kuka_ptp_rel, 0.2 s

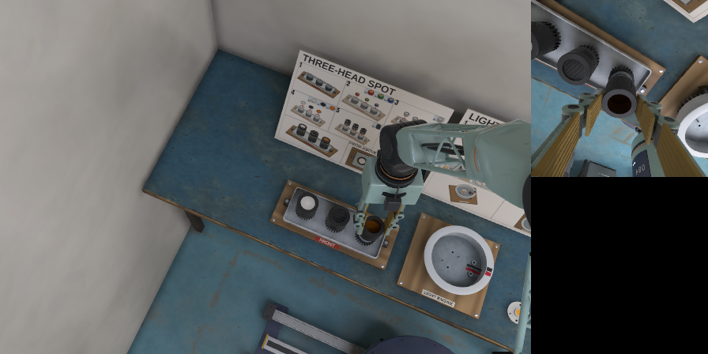R joints 46 30 123 9 43 -165, 430 -356 135, -10 26 -96, -93 -37 0, 57. Torso joints 89. Base. Camera 571 40 1412, 12 -30 -95, -92 -40 1

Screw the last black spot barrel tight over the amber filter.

PTP_REL {A1 0.03, A2 1.52, A3 0.52, A4 0.38, A5 -2.03, A6 -0.54}
GRIP(47.3)
